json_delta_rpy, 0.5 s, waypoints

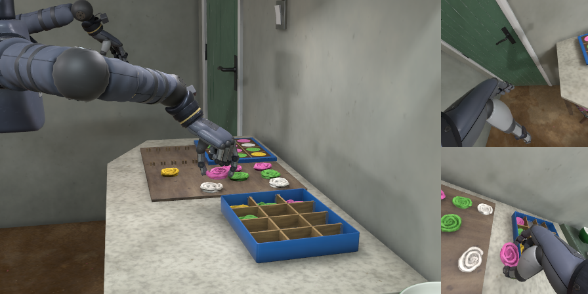R 517 -327 83, 4 9 -100, 86 -51 -1, 33, tips 15 13 125, 15 76 125, 6 45 62, -10 42 56, -22 42 51. L 380 479 265, 0 0 -100, -88 -48 0, 96, tips 15 12 123, 21 -106 124, 4 -106 125, -13 -107 122, -28 -104 102. Base. Camera 148 -1454 436, 31 92 -24, 95 -32 0

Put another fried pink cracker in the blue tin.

{"right": {"position": {"x": 57.4, "y": -115.3, "z": -1.9}, "rotation": {"roll": 3.0, "pitch": -2.1, "yaw": -0.4}, "grip": 0.19, "thumb": {"thumb_x": 1.0, "thumb_y": 12.7, "thumb_z": -1.1}, "index": {"index_x": 1.2, "index_y": -11.4, "index_z": -1.8}, "middle": {"middle_x": 0.0, "middle_y": -0.8, "middle_z": 0.5}, "ring": {"ring_x": -0.2, "ring_y": 0.2, "ring_z": -0.2}, "little": {"little_x": 0.4, "little_y": 0.0, "little_z": -0.1}}, "left": {"position": {"x": 0.2, "y": 0.0, "z": 0.1}}}
